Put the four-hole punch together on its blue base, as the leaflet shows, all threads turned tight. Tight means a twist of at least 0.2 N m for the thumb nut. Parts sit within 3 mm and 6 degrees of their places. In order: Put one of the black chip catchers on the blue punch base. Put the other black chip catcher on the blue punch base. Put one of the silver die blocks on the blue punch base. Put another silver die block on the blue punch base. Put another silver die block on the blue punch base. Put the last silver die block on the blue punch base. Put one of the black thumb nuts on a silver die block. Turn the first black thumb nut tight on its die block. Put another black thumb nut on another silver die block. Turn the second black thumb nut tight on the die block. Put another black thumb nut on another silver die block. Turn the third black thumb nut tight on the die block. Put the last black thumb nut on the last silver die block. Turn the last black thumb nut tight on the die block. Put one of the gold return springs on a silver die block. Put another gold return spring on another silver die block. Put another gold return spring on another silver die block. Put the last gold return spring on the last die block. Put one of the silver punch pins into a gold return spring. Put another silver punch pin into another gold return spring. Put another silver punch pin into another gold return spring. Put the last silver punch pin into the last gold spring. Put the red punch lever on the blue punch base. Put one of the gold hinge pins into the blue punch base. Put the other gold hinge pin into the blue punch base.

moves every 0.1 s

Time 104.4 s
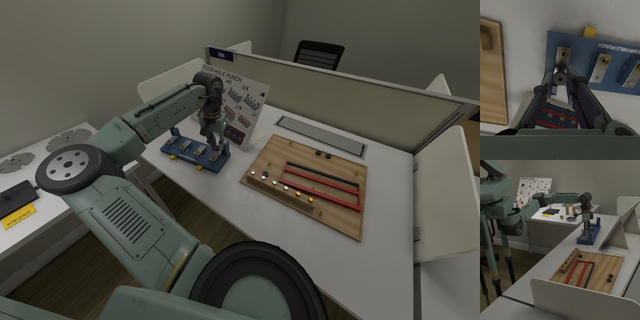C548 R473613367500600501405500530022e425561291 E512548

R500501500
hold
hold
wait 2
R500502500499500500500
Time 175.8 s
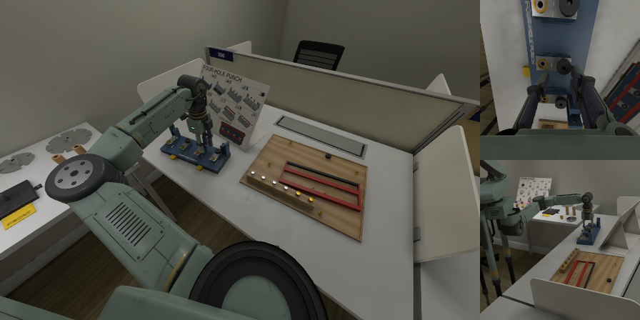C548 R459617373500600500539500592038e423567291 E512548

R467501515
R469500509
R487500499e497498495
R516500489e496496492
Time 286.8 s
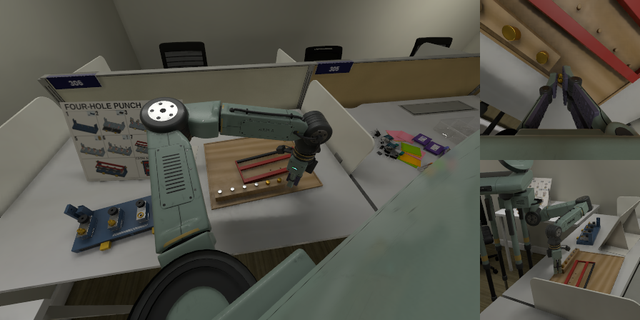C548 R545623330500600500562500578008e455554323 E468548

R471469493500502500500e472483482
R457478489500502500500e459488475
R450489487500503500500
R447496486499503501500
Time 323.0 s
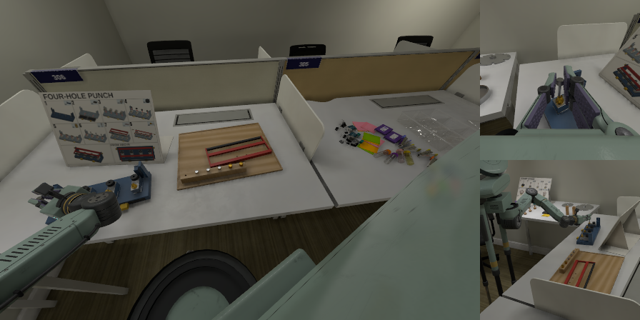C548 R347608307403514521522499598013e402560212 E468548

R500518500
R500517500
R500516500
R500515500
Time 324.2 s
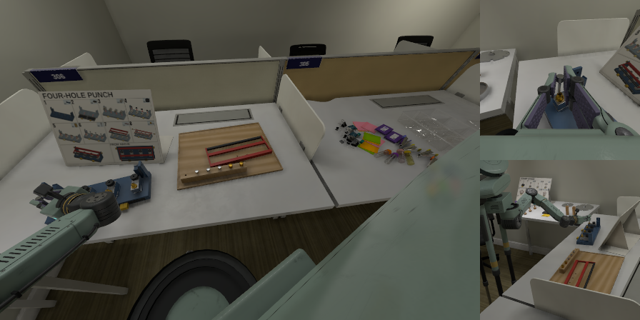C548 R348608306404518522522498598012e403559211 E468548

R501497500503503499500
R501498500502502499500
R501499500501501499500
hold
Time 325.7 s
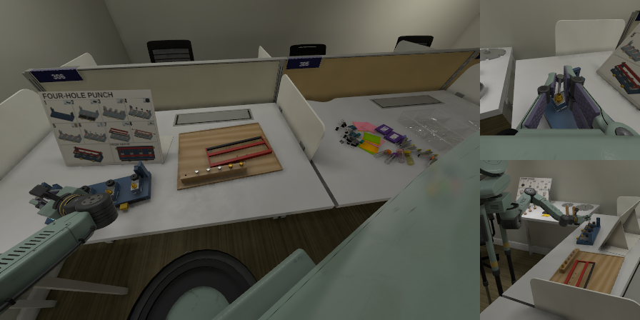C548 R348608306405518525524495597012e404559209 E468548

R501502499503502500500
R501503499
R500504499
hold
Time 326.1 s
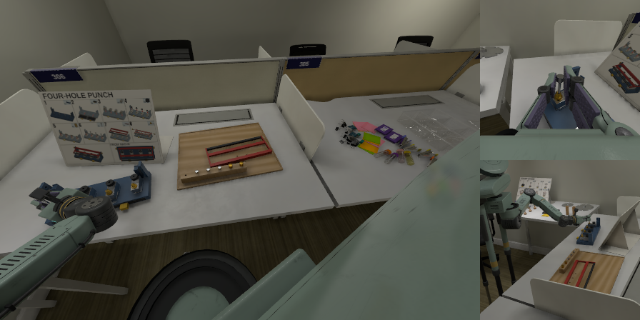C548 R348609306405518527526493596012e404560207 E468548

hold
hold
R500502500
R500504500
hold
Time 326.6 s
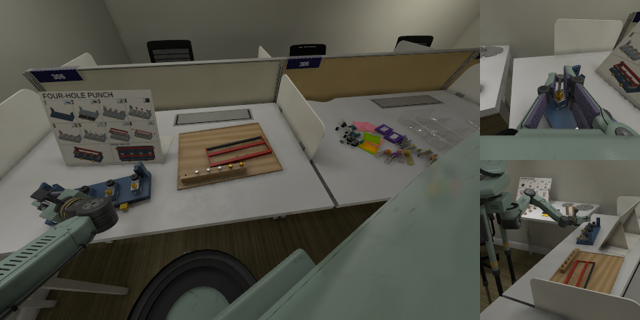C548 R348610306405518527526493596012e404561207 E468548

hold
hold
R500503500
R500506500
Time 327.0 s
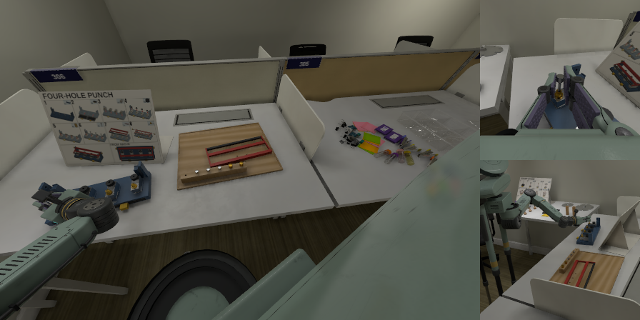C548 R348611306405518527526493596012e404561207 E468548

R500507500
R500505500
R500503500
R500503500
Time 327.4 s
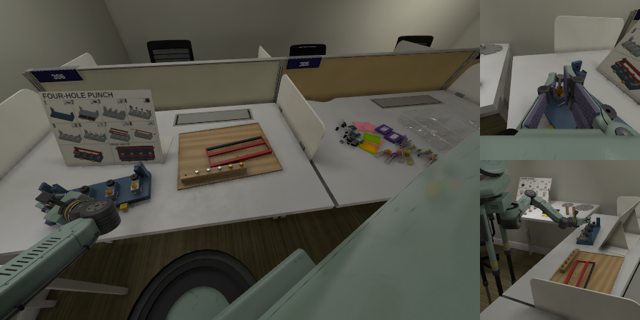C548 R348613306405518527526493596012e403563208 E468548

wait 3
R500500500
hold
R500502500
R500503500
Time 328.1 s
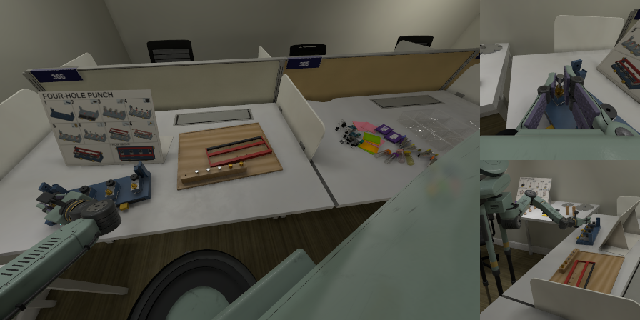C548 R348614306405518527526493596012e403564208 E468548

Re499499503
R500501500
hold
hold
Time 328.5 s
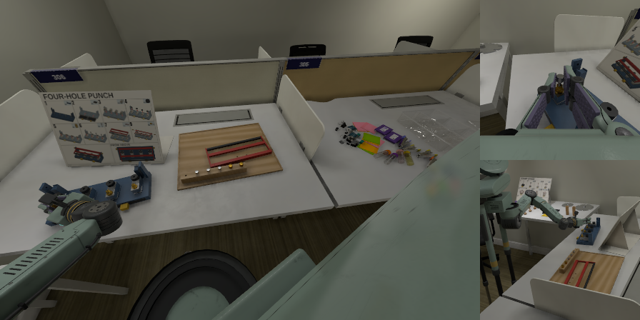C548 R348615306405518527526493596012e403564208 E468548

R500500500500500500510
R500500500500500500508
hold
hold
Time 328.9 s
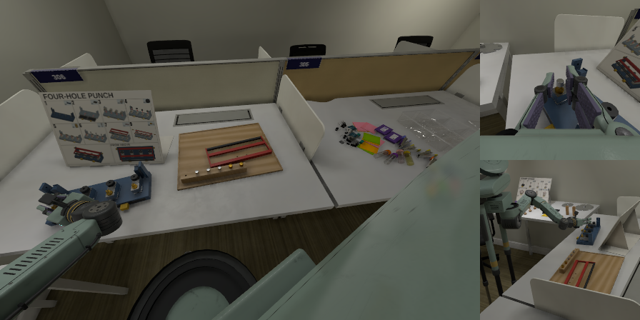C548 R348615306405518527526493596021e403564208 E468548

hold
hold
R500486500
R502473501
R511468504499500497503
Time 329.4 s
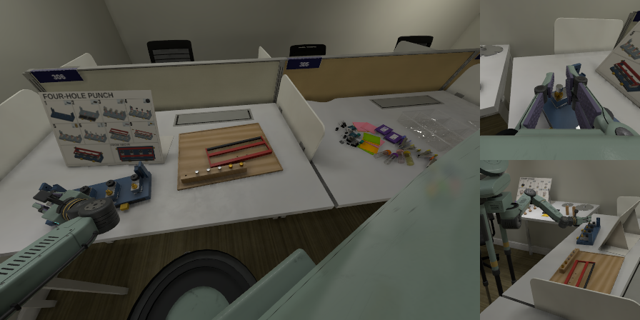C548 R348610306405518527526493596021e404560208 E468548

R522474508498499493500
R532485512497498489500
R539495515496497485500e499481519
R545502517496496482500
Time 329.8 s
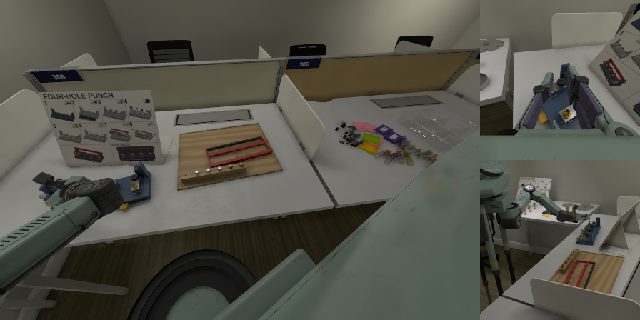C548 R360603310408532524523493597024e405551211 E468548

R548503518495496481500
R551504520496497480500
R550505519496497481500
R551505519496496481500
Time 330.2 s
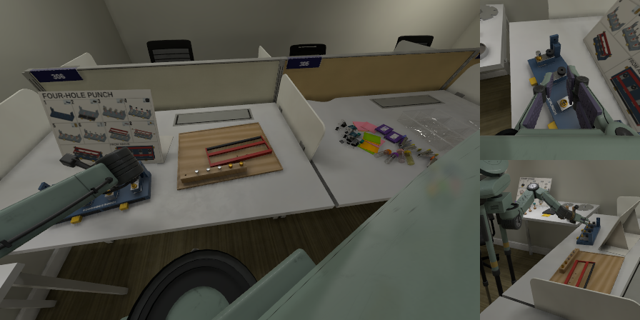C548 R381603317419557517517494598024e402549223 E468548

R550504519496496481500e493501537
R550504519497496480500e494503536
R551504519497496480500e495505537
R551505519497496480500e495509536
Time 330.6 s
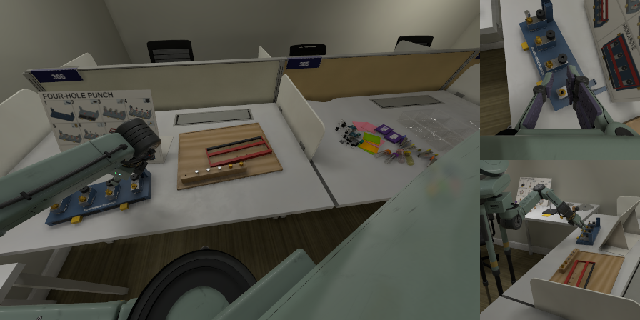C548 R401605324437577510510495599024e400550237 E468548

R551505520497497480500e498507537
R552505520498496480500e503495534
R552504520498496480500e504494532
R551503519498496480500e503503532
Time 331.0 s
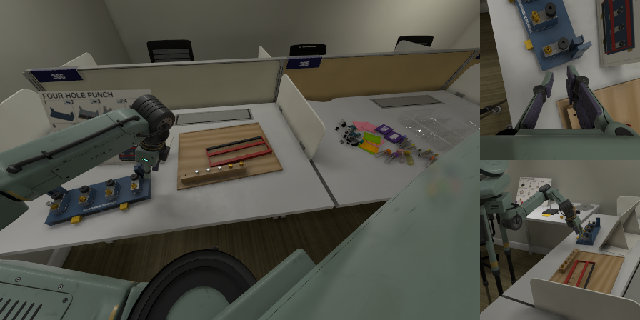C548 R422607332459591504504497600024e401550252 E468548

R551504520499497479500e501513531
R550504519499497480500e501517529
R548504518499496481500e501518527
R543507516499496482500e501519523
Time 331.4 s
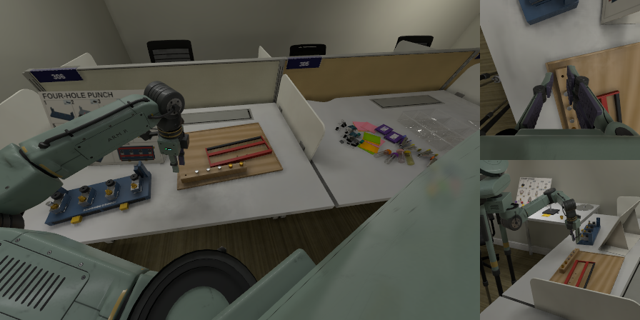C548 R443608339486599501499499600024e402555264 E468548

R534510513500497485500
R521514508
R510515504
R504510502500500499500
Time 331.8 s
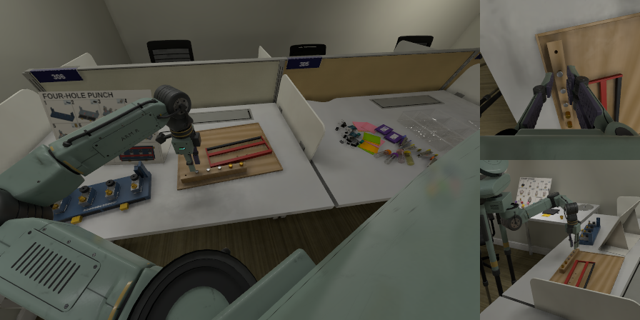C548 R453613343499600500496500600024e402561269 E468548

hold
hold
hold
hold
R501510499
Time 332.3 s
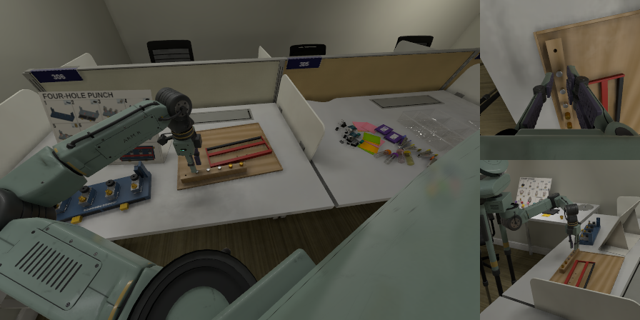C548 R454614343500600500496500600024e402562270 E468548

R502519499
R502520499
R501514500e499504499
R500507500501500500500
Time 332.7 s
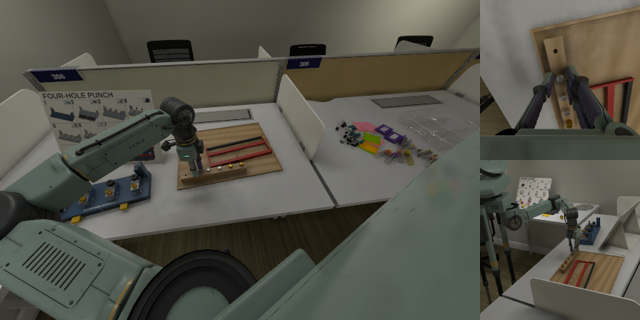C548 R455621343500600500496500600024e401566270 E468548

hold
hold
R500500500500500500476
hold
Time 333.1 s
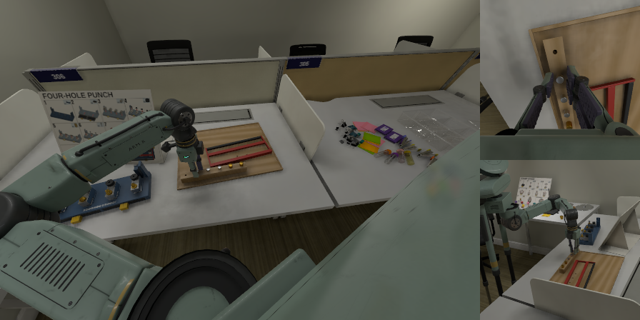C548 R454621343500600501496499600023e401565269 E468548

hold
hold
hold
hold
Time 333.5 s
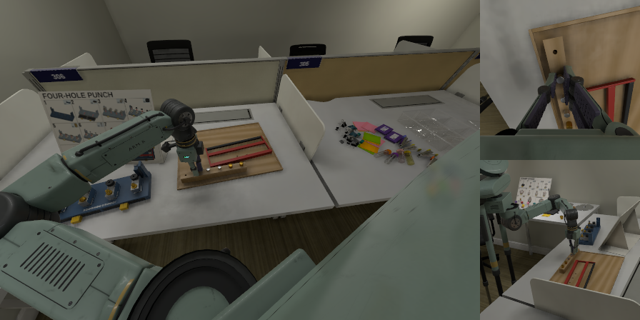C548 R454621343500600501496499600012e401565269 E468548

hold
hold
R500487500
R498473499
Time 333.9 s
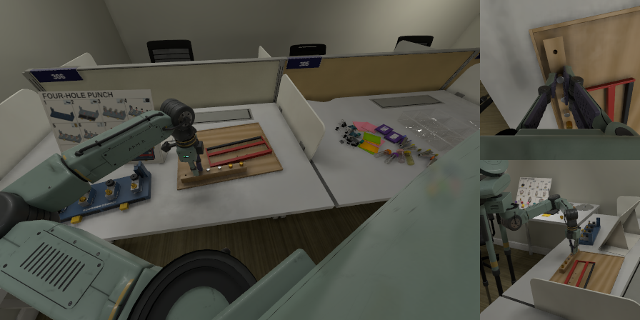C548 R454620343500600501496499600011e401565269 E468548

R489464496
R476465492e498483482
R462474487e494489470
R453486484e493497466
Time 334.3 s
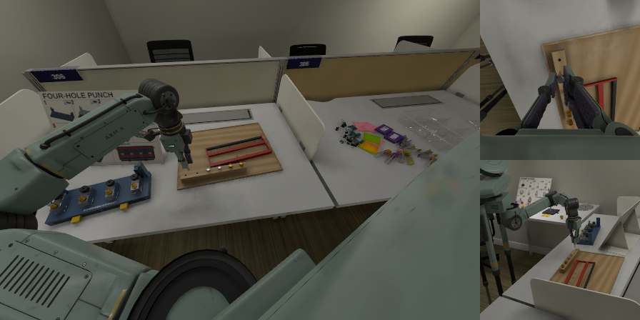C548 R445607340500600501496499600011e400559262 E468548

R449494482
R447496482
R448496482e498495466
R449496482e501485465
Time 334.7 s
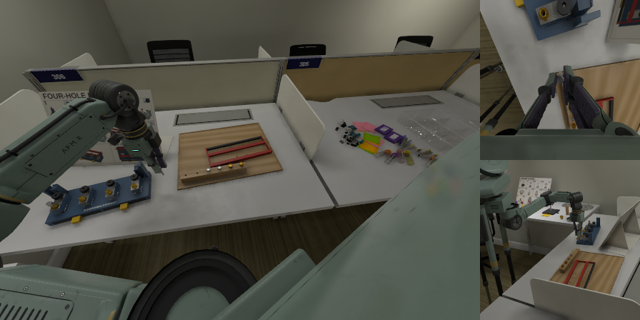C548 R424604333500600501496499600011e398561248 E468548

R448495482500499501500e502488469
R448496482e501498475
R448496482e500504479
R447496482e500504483
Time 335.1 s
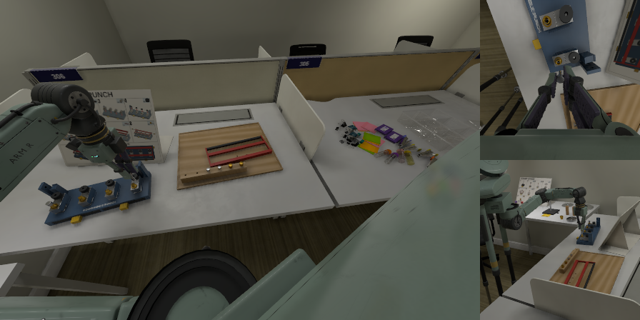C548 R403602325500600501495499600011e398558236 E468548

R447495482e501501485
R447496482e501501489
R448495482e501500491
R449497483e501500494
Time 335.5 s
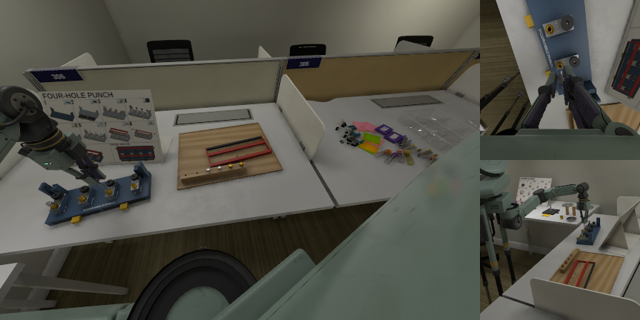C548 R381601318500600501495499600011e398559231 E468548

R454500484e500501497
R460505486500499501500e499504500
R475510492e499505499
R488513497
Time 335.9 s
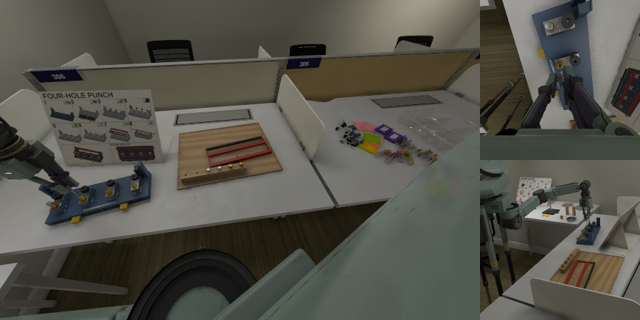C548 R364602313500600501494499600011e398561231 E468548

R497509500
hold
R500501500
hold
hold
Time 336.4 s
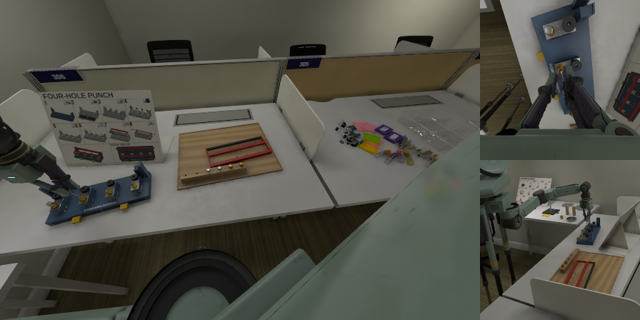C548 R364605313499600501495499600011e398562230 E468548

hold
hold
R501503501500500503500
R502506501499500505500
R502507501499500505500
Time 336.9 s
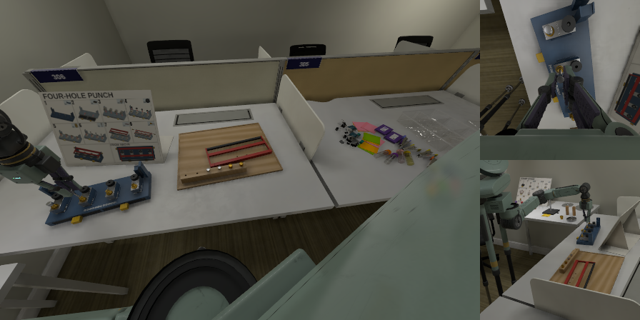C548 R364607313495600500495500600011e398562230 E468548

R501507500
R500509500
R500510499
R500508500
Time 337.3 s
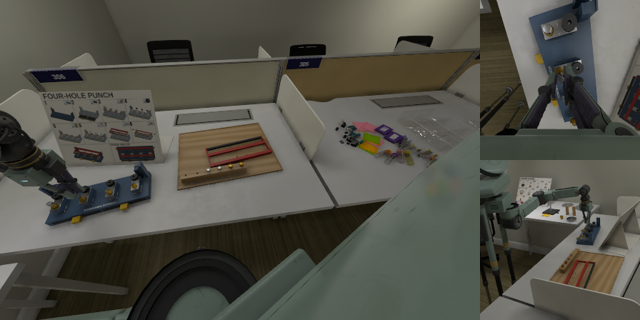C548 R364610313494600500495500600011e398564229 E468548

R500506500
R500504500
R500504500
hold
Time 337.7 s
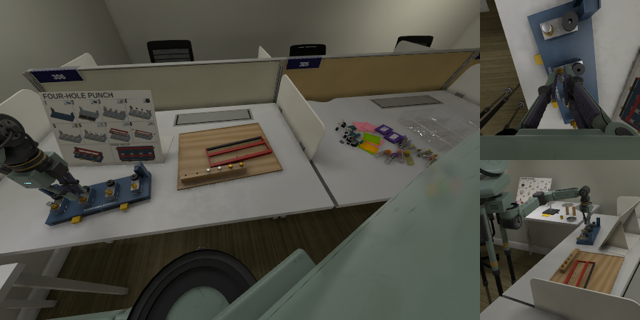C548 R364612313494600500495500600011e398565229 E468548

hold
hold
R500504500
R500508500
R500509500
